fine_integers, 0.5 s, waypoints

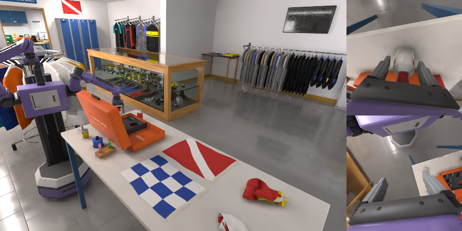R 291 -34 442, 0 0 -100, 0 100 0, 94. L 420 515 48, 33 -8 -94, 23 97 0, 72. Base. Camera 2011 -106 776, -72 56 -41, 61 79 2
29124,-3410,44185,-5,-31416,-5,9400,41954,51466,4832,3216,27754,-543,7179,0,0,0

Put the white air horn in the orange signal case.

29126,-3405,44183,0,-31419,-2,9400,41974,51502,5650,3227,27756,-547,4063,0,0,0
